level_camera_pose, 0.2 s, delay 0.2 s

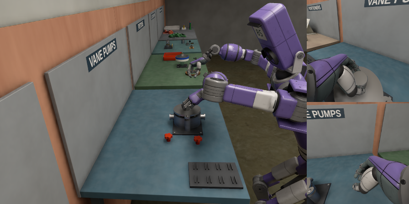R 235 505 1492, -28 82 -50, -88 0 48, 14, tips 15 32 124, 23 61 125, 7 61 125, -10 41 66. L 158 579 1188, -41 79 45, 74 0 67, 42, tips 14 -17 124, 23 -74 125, 5 -74 125, -11 -43 56. Base. Camera 698, -3 42 91, 100 6 0
R559626623472582450412500548014t500500500i500500500m500500500r500500500 L539645547459579545574500567042t500500500i500500500m500500500r500500500 B500500500

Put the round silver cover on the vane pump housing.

Rm500501500 L539648547458579545574501567027t506457484i498523493m500521492
